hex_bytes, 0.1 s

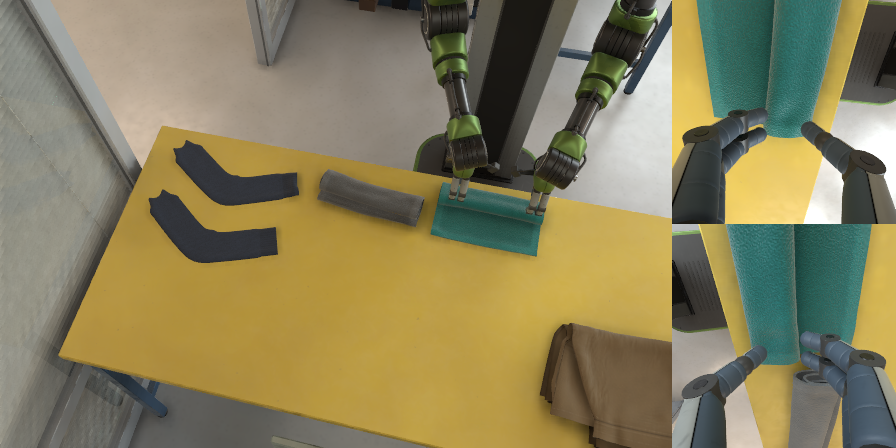R 273 1455 885, -3 100 -9, -23 -9 -97, 34, tips 0 -26 145, 12 25 146, -12 25 147. L 466 1454 839, -2 100 -9, 23 9 97, 34, tips 0 26 145, 12 -25 146, -12 -25 147. Base. Camera 2328, -3 88 47, 100 3 0

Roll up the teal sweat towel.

8007EC7EB7E9801801BA68008008008008008008008008007FA8177E8819802800BAD800800800800800800800800800800800800
